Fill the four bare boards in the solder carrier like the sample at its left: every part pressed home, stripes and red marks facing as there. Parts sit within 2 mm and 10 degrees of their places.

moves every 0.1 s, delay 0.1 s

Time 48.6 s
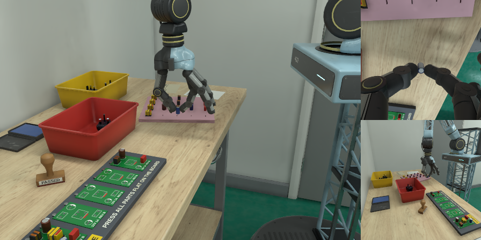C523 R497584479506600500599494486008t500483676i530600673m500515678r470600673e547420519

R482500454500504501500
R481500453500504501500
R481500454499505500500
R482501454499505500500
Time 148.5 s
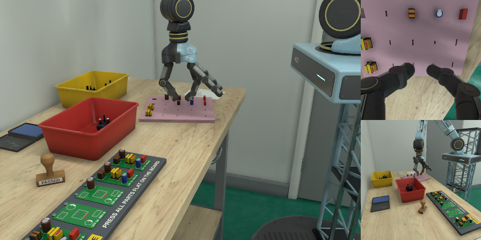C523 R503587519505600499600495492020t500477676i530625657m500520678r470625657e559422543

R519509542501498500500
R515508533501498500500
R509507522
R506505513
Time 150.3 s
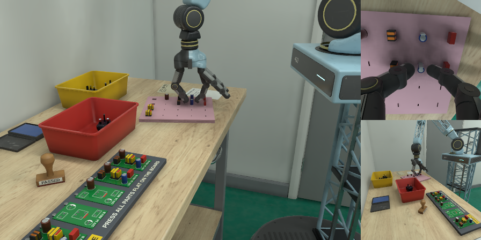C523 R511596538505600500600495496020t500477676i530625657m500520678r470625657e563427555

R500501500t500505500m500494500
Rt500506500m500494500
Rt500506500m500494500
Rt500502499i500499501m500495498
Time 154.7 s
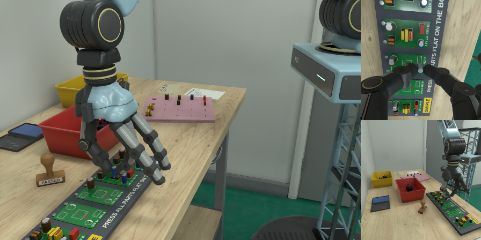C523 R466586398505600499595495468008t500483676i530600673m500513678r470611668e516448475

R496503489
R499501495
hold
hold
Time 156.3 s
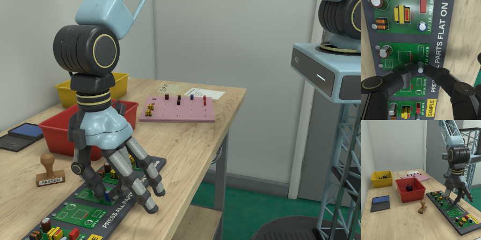C523 R464595392504600498594496466008t500483676i530600673m500513678r470611668e513455469

Rt500509497i500501499m500488495
R500501500t500515494i500503499m500477490r500501499
R500502500t500523489i500501500m500467482
R500504500t500523489i500497502m500465481r500498501
R500506500i500495503r500494504
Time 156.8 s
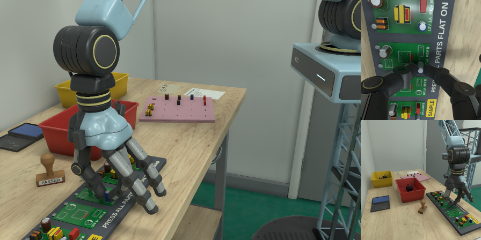C523 R464596391504600498594496466006t500484676i530603673m500513678r470611668e512455469

R501507500i500495502m500465481r500493504
R501508501r500494504
Ri500497501r500495503
hold
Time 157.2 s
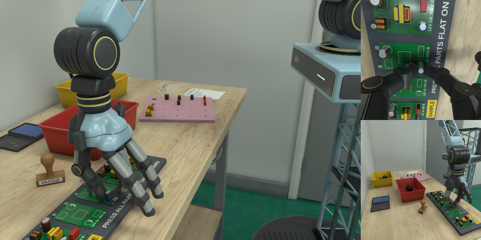C523 R464596391503600498594496466006t500484675i530597675m500513678r470605672e512456468

R501503500
R501498500
hold
hold
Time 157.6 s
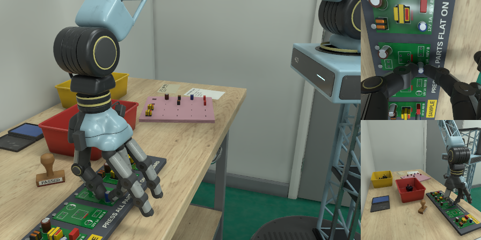C523 R464596391504600498594496466006t500484676i530595676m500513678r470602674e512455469

Rt500517493m500473487
R500500500t500506498m500490497
Rt500499500m500500501
Rm500501500
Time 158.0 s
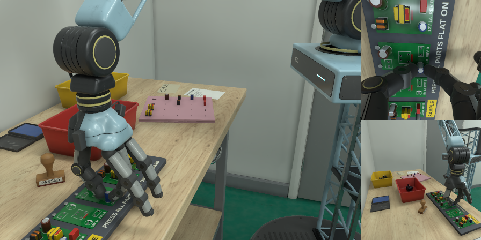C523 R464596391504600498594496466007t500483676i530595676m500514679r470602674e512455469

R500499500t500500499
R500497500t500500499m500500499
R501493500t500498499m500502499
R501490501t500495500i500510495m500505499r500507495
R501485505t500495500i500517491r500513491
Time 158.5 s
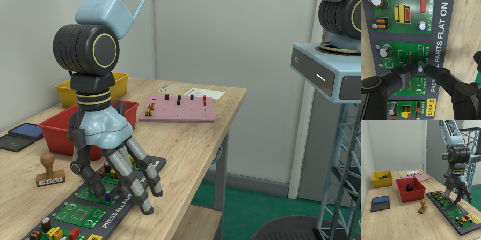C523 R464594391504600498594496466011t500481676i530595676m500515678r470602674e513454469

R502483511500499500500t500498500i500517490m500503500r500517488
R505485522i500516489r500515489
R508490532500498500500t500501500i500513490r500510492
R510495543500497499500i500510492
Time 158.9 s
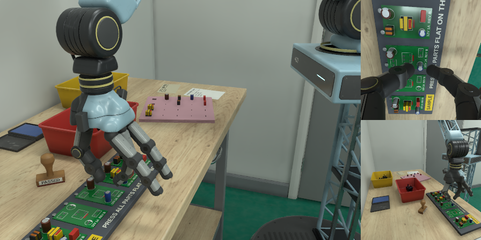C523 R465588396503600499594497467019t500477676i530614665m500520678r470619662e516449473

R512496551500497499500r500503497
R513497556500497500500
R515498559501497500500
R515499559501496500500
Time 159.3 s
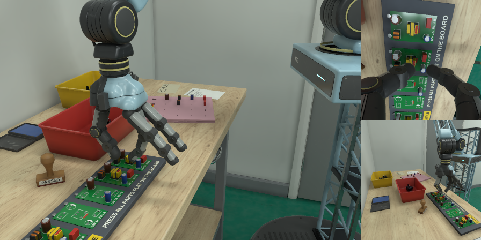C523 R470586417503600498596497472019t500478676i530624658m500520678r470624657e521440488

R514500559500496499500
R514500559500497499500
R514500559501497500500
R514500558501496500500
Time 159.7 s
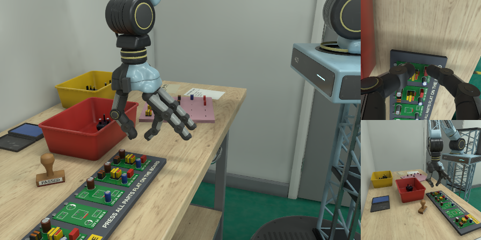C523 R476586443503600498597497477018t500478676i530624658m500520678r470624657e528433504

R514500559501496499500
R514500559500497499500
R514500558500497500500
R515500558501497500500
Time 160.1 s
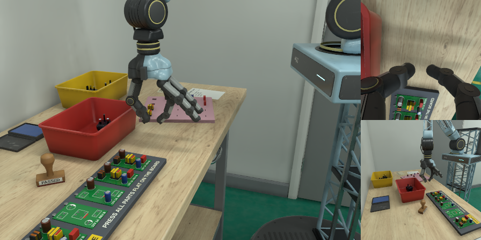C523 R482586469503600499598497482018t500478676i530624658m500520678r470624657e537428518

R514500559501497500500
R514500559500497500500
R514501559500497500500
R514502558501496500500e523500533
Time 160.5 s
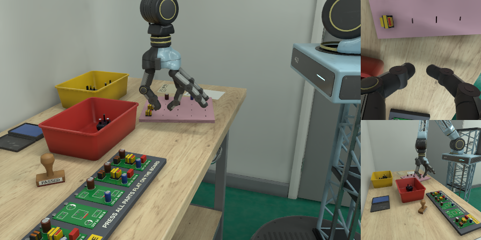C523 R489586495502600499599497487018t500478676i530624658m500520678r470624657e547425532

R514504558501496499500e522502533
R514506557500497500500
R513508554500497500500
R511509545
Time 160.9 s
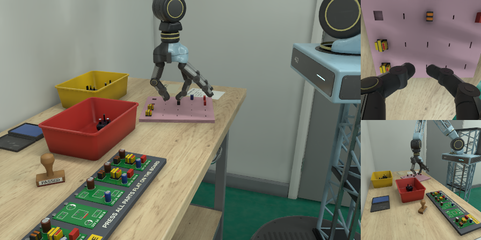C523 R495587520502600499600497493018t500478676i530624658m500520678r470624657e557425547

R508509536501498500500
R505506524
R504504514
R502502506
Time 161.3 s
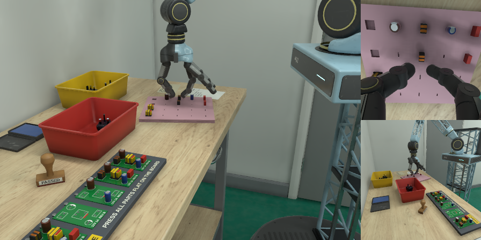C523 R499591537502600499600498496018t500478676i530624658m500520678r470624657e562428555

R500501502
hold
hold
R500505500
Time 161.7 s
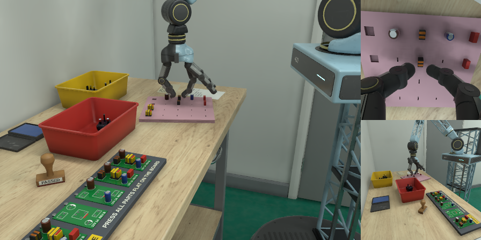C523 R499592538502600500600498496018t500478676i530624658m500520678r470624657e563428556

R500510500500499500500
R500512499
R500510499
R500507500
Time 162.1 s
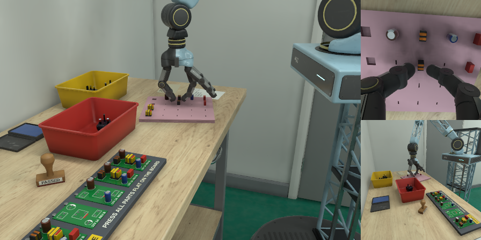C523 R499596538503600500600497497018t500478676i530624658m500520678r470624657e560430557

R500504501
hold
hold
hold
Rt500503500m500497500
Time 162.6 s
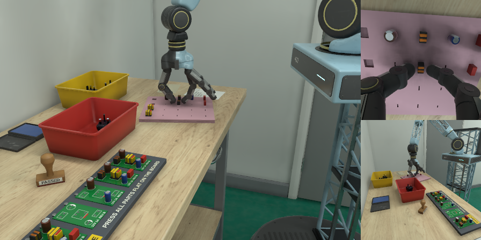C523 R499597538502600500600498497018t500478676i530624658m500520678r470624657e559431557

Rt500504500m500495500
Rt500505500
Rt500504500m500495500
Rt500504500m500495500
Rt500501500m500499500
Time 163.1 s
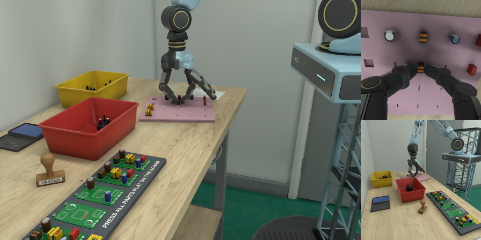C523 R499597538502600500600498497009t500483676i530624658m500515678r470624657e559431557

Rt500503499i500498502m500495498r500498502
Rt500504498i500493506m500493497r500494505
Rm500493497r500493506
Rt500505498i500492506m500492497r500492506
Ri500492506r500492506
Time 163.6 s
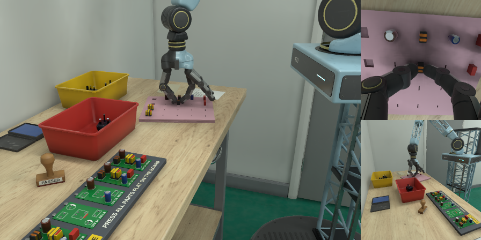C523 R499597538502600500600498497007t500483676i530618663m500513678r470619662e559431557

Ri500492506r500492506
Ri500492505r500492505
R500498500i500495503r500492505
R500493500i500497502r500492505
